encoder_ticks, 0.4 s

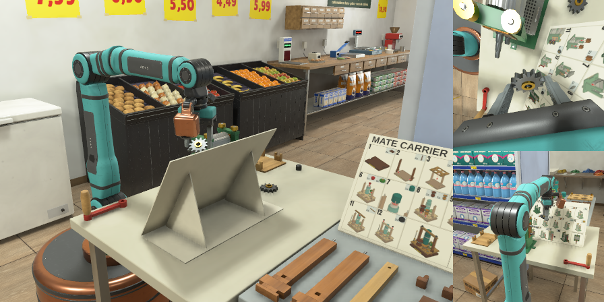R joints 11 -7 99 3 89 65, 575 -86 1031, -2 5 -100, 97 25 -1, 65. Base. Camera 1225 -1089 1401, -45 83 -31, 88 48 0
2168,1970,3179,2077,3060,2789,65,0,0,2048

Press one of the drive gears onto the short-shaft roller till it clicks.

2357,1924,3343,2425,3107,2694,55,0,0,2048
